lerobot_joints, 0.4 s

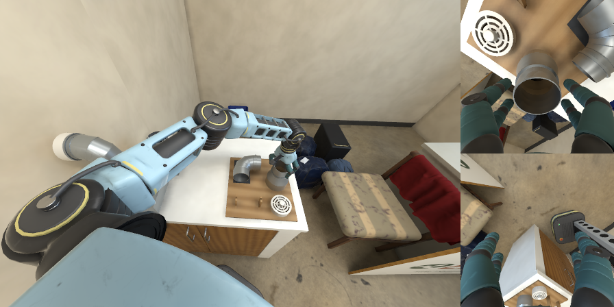R joints 9 96 -27 103 -83 72 24, 380 -472 207, -2 7 -100, -97 25 4, 112, tips 19 -66 131, 19 66 131, -19 66 131, -19 -66 131. L joints 86 7 -114 52 -80 62 112, 599 63 148, 11 -4 -99, 36 93 0, 78, tips 19 48 131, 19 -47 131, -19 -47 131, -19 48 131. Torso joints 916. Base. Head 32 48. Camera 121 39 714, 56 35 -75, 53 -85 0
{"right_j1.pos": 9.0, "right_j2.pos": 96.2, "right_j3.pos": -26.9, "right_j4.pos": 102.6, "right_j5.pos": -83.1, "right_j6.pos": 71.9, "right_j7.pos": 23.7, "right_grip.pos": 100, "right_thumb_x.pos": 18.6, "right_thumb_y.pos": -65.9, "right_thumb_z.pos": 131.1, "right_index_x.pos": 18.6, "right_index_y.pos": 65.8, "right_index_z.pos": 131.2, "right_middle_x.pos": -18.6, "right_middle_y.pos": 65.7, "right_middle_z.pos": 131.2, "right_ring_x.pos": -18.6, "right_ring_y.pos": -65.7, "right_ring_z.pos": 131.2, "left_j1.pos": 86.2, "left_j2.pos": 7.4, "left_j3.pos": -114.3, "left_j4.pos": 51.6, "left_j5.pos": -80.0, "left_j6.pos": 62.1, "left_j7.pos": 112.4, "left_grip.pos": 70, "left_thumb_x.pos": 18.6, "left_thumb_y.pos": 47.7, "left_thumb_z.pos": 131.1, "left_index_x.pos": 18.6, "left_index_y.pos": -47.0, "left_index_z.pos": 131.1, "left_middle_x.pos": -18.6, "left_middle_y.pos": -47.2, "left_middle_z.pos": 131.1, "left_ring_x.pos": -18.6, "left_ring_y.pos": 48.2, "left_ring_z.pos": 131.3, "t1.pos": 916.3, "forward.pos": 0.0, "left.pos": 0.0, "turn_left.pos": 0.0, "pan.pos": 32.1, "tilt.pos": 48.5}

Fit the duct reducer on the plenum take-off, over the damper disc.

{"right_j1.pos": 9.0, "right_j2.pos": 96.2, "right_j3.pos": -26.8, "right_j4.pos": 102.6, "right_j5.pos": -83.1, "right_j6.pos": 71.9, "right_j7.pos": 23.7, "right_grip.pos": 100, "right_thumb_x.pos": 18.6, "right_thumb_y.pos": -65.8, "right_thumb_z.pos": 131.2, "right_index_x.pos": 18.6, "right_index_y.pos": 65.7, "right_index_z.pos": 131.2, "right_middle_x.pos": -18.6, "right_middle_y.pos": 65.7, "right_middle_z.pos": 131.2, "right_ring_x.pos": -18.6, "right_ring_y.pos": -65.7, "right_ring_z.pos": 131.2, "left_j1.pos": 84.7, "left_j2.pos": 6.5, "left_j3.pos": -114.5, "left_j4.pos": 49.7, "left_j5.pos": -80.3, "left_j6.pos": 61.1, "left_j7.pos": 111.8, "left_grip.pos": 67, "left_thumb_x.pos": 18.6, "left_thumb_y.pos": 43.2, "left_thumb_z.pos": 131.2, "left_index_x.pos": 18.6, "left_index_y.pos": -42.9, "left_index_z.pos": 131.3, "left_middle_x.pos": -18.6, "left_middle_y.pos": -43.1, "left_middle_z.pos": 131.2, "left_ring_x.pos": -18.6, "left_ring_y.pos": 44.0, "left_ring_z.pos": 131.5, "t1.pos": 916.3, "forward.pos": -0.2, "left.pos": 0.0, "turn_left.pos": 0.0, "pan.pos": 32.0, "tilt.pos": 48.5}
